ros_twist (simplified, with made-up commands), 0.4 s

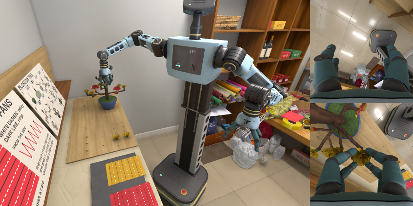R 274 -604 283, 0 0 -100, -29 96 0, 17, tips 19 -17 130, 19 16 130, -19 16 130, -19 -16 130. L 260 397 286, 0 0 -100, 0 -100 0, 112, tips 19 66 131, 19 -66 131, -19 -66 131, -19 66 131. Base. Camera 928 460 751, -67 -57 -47, -65 76 2

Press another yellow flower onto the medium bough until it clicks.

right_twist: {linear: {x: -0.001, y: -0.001, z: -0.022}, angular: {x: 0.00, y: 0.00, z: 0.00}}
right_gripper: {position: 0.002}
right_thumb: {thumb_x: 0.000, thumb_y: 0.000, thumb_z: 0.000}
right_index: {index_x: 0.000, index_y: 0.000, index_z: 0.000}
right_middle: {middle_x: 0.000, middle_y: 0.000, middle_z: 0.000}
right_ring: {ring_x: 0.000, ring_y: 0.000, ring_z: -0.002}
left_twist: {linear: {x: 0.000, y: 0.000, z: 0.000}, angular: {x: 0.00, y: 0.00, z: 0.00}}
left_gripper: {position: 0.112}
left_thumb: {thumb_x: 0.000, thumb_y: 0.000, thumb_z: 0.000}
left_index: {index_x: 0.000, index_y: 0.000, index_z: 0.000}
left_middle: {middle_x: 0.000, middle_y: 0.000, middle_z: 0.000}
left_ring: {ring_x: 0.000, ring_y: 0.000, ring_z: 0.000}
cmd_vel: {linear: {x: 0.000, y: 0.000}, angular: {z: 0.000}}
